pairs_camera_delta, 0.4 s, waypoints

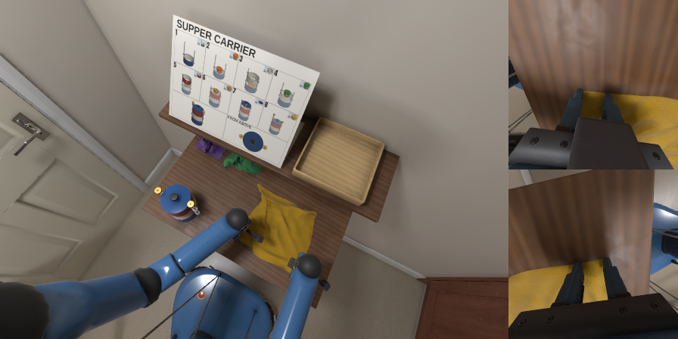R 163 383 953, -2 40 92, -47 81 -36, 33. L -58 253 1005, -1 40 91, 68 -67 30, 34. Base. Camera 1037, 2 -40 -92

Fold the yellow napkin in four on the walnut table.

R: position x=+0 y=+1 z=+2 grip=-3 | L: position x=-1 y=+2 z=+4 grip=-3 | base forward=+0 left=+0 turn_left=+0.0
